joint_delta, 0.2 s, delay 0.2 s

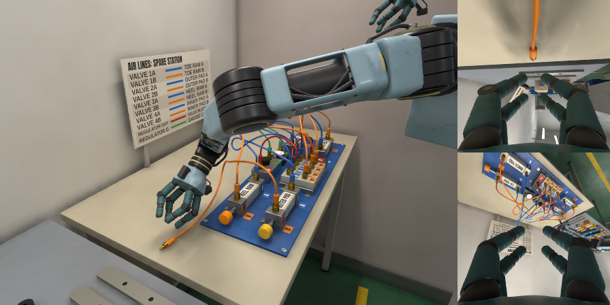R joints 123 80 -80 114 -53 86 76, 398 -229 500, 32 56 -77, -87 50 0, 26, tips 19 -21 131, 19 21 131, -19 21 131, -19 -21 131. L joints 73 62 -107 85 -131 96 -128, 404 545 79, -23 74 -63, -96 -29 0, 20, tips 19 18 131, 19 -18 130, -19 -17 130, -19 16 130. Torso joints 811. Base. Camera -140 741 495, 76 -52 -40, -57 -82 -2

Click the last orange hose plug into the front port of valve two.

R500500500500500500500501i500500500m500499500r500500500 L454463490426498441509499t500500501i500499501m500498501r500502501 B500500500
